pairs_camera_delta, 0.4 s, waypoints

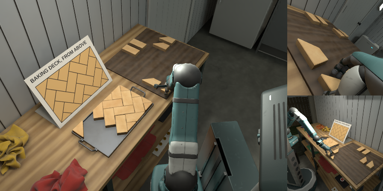R 130 -32 1460, -14 56 82, 21 -79 58, 44, tips 15 17 124, 21 76 125, 4 76 125. Base. Camera 1114, 3 -65 -76

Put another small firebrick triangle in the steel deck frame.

position x=+0 y=+0 z=+0 rotation rx=+0.0 ry=+0.2 rz=+0.0 grip=-13 thumb thumb_x=+0 thumb_y=+6 thumb_z=+0 index index_x=+0 index_y=-9 index_z=+0 middle middle_x=+0 middle_y=-9 middle_z=+0 | base forward=+0 left=+0 turn_left=+0.0
